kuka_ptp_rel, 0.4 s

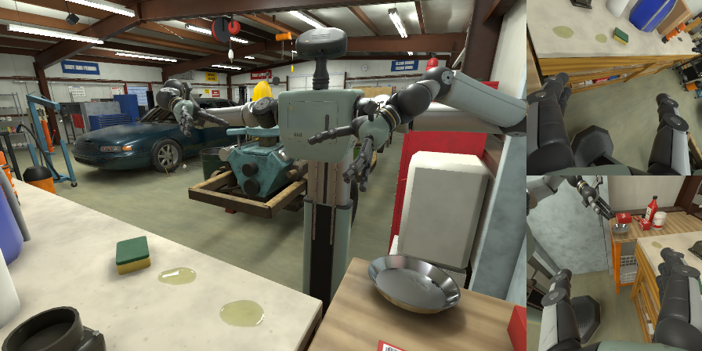R joints 46 80 -19 115 -54 51 159, 460 -223 272, 13 93 -35, 99 -12 4, 126, tips 0 -75 145, 23 74 147, 0 74 147, -23 74 147. L joints 51 87 -26 141 -50 9 -131, 471 189 209, 55 -63 -55, -43 -77 46, 126, tips 0 74 145, 23 -72 147, 0 -72 147, -23 -101 130. Torso joints 849. Camera 1080 379 355, -81 -51 -29, -53 85 -2

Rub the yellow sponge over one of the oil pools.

R: PTP_REL {A1 -0.70, A2 0.45, A3 0.34, A4 0.27, A5 0.66, A6 0.12, A7 0.18}
L: PTP_REL {A1 7.94, A2 -22.79, A3 -10.12, A4 -6.28, A5 -12.73, A6 -18.21, A7 -3.05}
SET_torso({t1 1.1})
